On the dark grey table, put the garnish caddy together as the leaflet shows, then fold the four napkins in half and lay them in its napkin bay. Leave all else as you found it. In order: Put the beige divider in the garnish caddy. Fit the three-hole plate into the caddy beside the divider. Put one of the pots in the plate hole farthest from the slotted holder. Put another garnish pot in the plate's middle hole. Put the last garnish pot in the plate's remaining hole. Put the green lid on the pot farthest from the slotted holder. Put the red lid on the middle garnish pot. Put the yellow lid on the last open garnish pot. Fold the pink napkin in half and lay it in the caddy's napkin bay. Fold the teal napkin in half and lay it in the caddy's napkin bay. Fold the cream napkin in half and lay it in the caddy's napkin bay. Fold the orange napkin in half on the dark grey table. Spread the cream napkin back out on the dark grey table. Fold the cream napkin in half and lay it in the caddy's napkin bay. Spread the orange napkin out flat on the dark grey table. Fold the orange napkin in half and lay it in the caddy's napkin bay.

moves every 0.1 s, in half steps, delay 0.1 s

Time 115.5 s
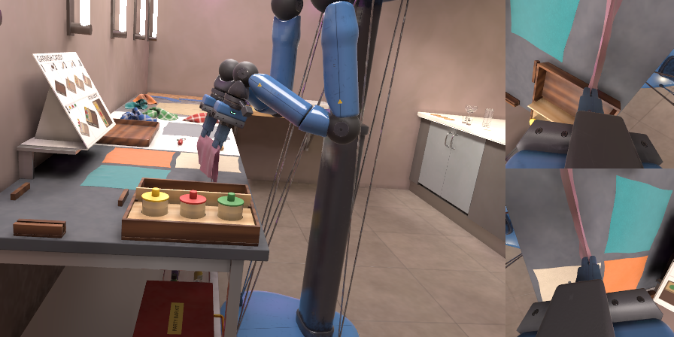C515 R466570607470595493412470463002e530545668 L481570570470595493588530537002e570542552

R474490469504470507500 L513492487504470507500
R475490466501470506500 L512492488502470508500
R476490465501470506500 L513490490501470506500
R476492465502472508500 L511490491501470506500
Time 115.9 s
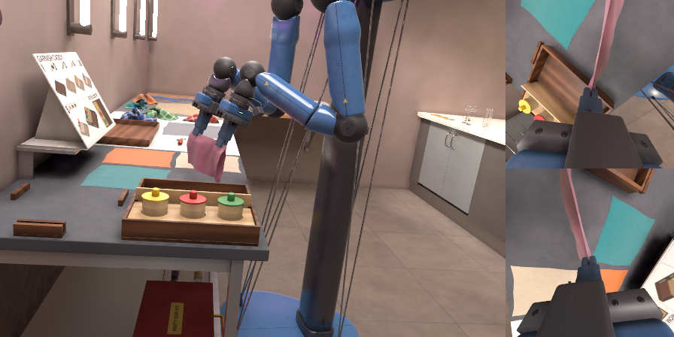C515 R460568599468594488425467443002e526545663 L484568567468594488575533557002e574541550

R477492462500472507500 L511492491501470506500
R479492461500470507500 L510494489501470506500
R479492459500470507500 L508494490501470506500
R483494457501470506500 L508494490500470504500
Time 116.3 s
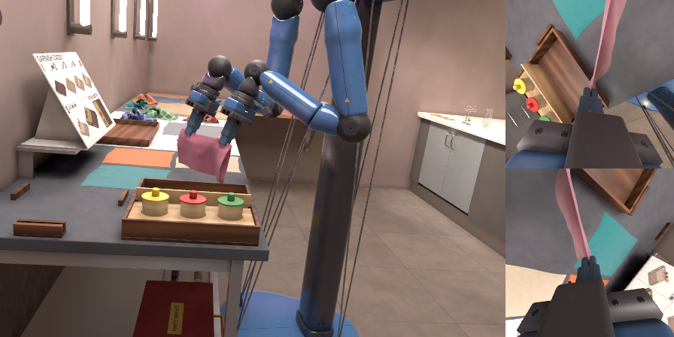C515 R455567591467592481441464427002e522544658 L486567565466592482558536573002e575540548

R482494452501470506500 L509494488500472504500
R484496451500470504500 L506494487499472505500
R487496447499470505500 L506496487500470504500
R487496445499470505500 L506498487500470504500
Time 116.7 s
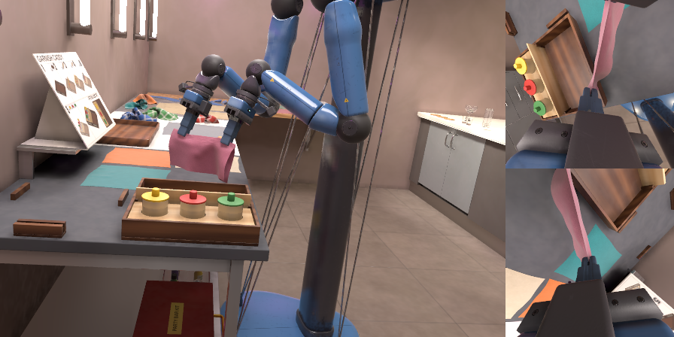C515 R452566579468591474461463416002e517543652 L488565563468591474539537584002e575540547

R489498443500470504500 L505498485500470504500
R492498444500470504500 L504498484500470504500
R492498441499470505500 L503498482500470504500
R493498439499470505500 L503500482499470503500
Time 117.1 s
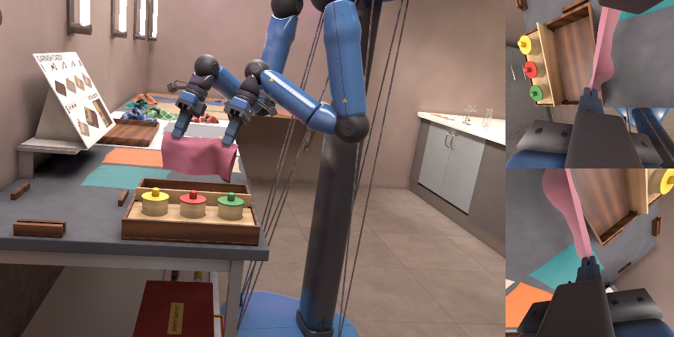C515 R450566567472590467483462409002e512541645 L488565559471590468517538591002e574541548

R494500433500472504500 L502502476499470503500
R498502428499472503500 L500502469500472504500
R501506425499476503500 L501506460499476503500
R504510425499482503500 L503510451498482501500
